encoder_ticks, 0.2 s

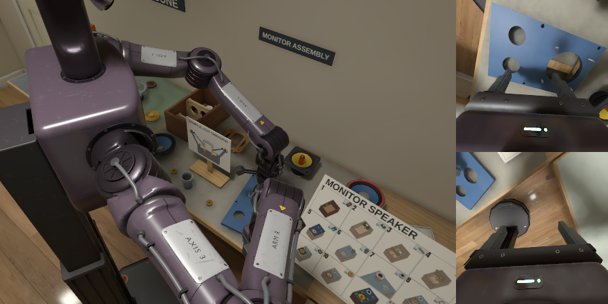R joints 109 83 -129 133 -74 -12 138, 301 -313 192, 0 0 -100, 0 -100 0, 110. L joints 79 -11 -117 59 -63 3 120, 464 -84 77, 0 0 -100, 68 74 0, 86. Torso joints 873. Base. Camera 51 -604 979, 33 62 -71, 89 -45 2
3293,2992,576,3565,1211,1911,3616,110,2946,1928,720,2715,1328,2082,3413,86,873,0,0,2048

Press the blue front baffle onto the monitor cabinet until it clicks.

3293,2992,576,3565,1211,1911,3616,110,2946,1931,721,2718,1328,2081,3412,86,873,0,0,2048
